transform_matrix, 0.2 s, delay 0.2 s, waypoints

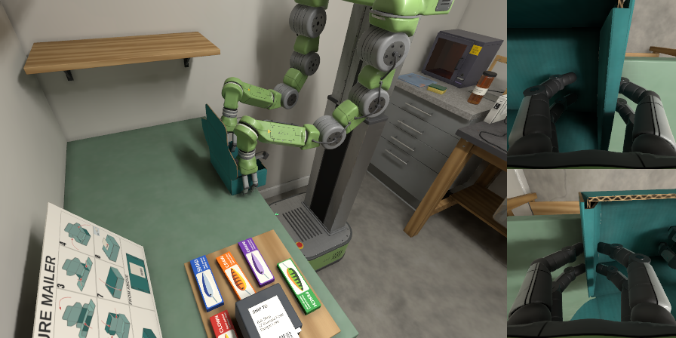R 492 -88 872, 21 14 -97, -3 99 14, 15, tips 18 -16 144, 18 14 144, -18 12 143, -18 -15 144. L 493 112 836, 1 -5 -100, 1 100 -5, 44, tips 19 30 147, 18 -30 146, -18 -30 147, -18 30 147. Base. Camera 831 803 1550, -37 -68 -64, -89 44 4
right matrix: -0.976 -0.028 0.215 0.492 0.003 0.990 0.144 -0.088 -0.217 0.141 -0.966 0.872; gripper: 0.015; thumb: 0.018 -0.016 0.144; index: 0.018 0.014 0.144; middle: -0.018 0.012 0.143; ring: -0.018 -0.015 0.144
left matrix: -1.000 0.012 0.008 0.493 0.011 0.999 -0.045 0.112 -0.009 -0.045 -0.999 0.836; gripper: 0.044; thumb: 0.019 0.030 0.147; index: 0.018 -0.030 0.146; middle: -0.018 -0.030 0.147; ring: -0.018 0.030 0.147
base: 0.000 0.000 0.000

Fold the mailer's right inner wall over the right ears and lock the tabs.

right matrix: -0.977 -0.024 0.214 0.495 0.031 0.968 0.249 -0.091 -0.213 0.250 -0.945 0.876; gripper: 0.001; thumb: 0.018 0.000 0.136; index: 0.018 -0.006 0.135; middle: -0.018 -0.015 0.126; ring: -0.018 0.009 0.132
left matrix: -1.000 0.002 0.000 0.487 0.002 1.000 0.002 0.114 0.000 0.002 -1.000 0.816; gripper: 0.056; thumb: 0.018 0.030 0.147; index: 0.018 -0.043 0.150; middle: -0.018 -0.028 0.147
base: 0.000 0.000 0.001
